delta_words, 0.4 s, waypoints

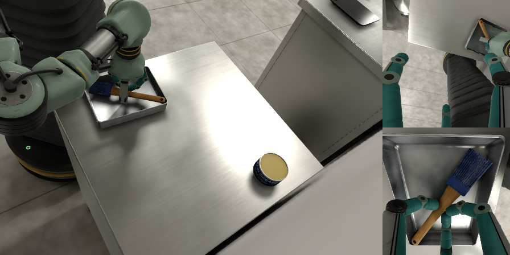R -52 618 502, 0 100 0, 2 0 100, 11, tips 0 -23 134, 4 5 132, -8 5 132. L 61 347 685, 0 100 0, -20 0 -98, 142, tips 0 82 147, 71 -41 147, -71 -41 147. Camera 643, 18 82 54, 98 -22 0

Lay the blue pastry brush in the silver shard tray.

R left 1 down 22 tipaway 0 close 11t500512492i496492495m507494494 L right 0
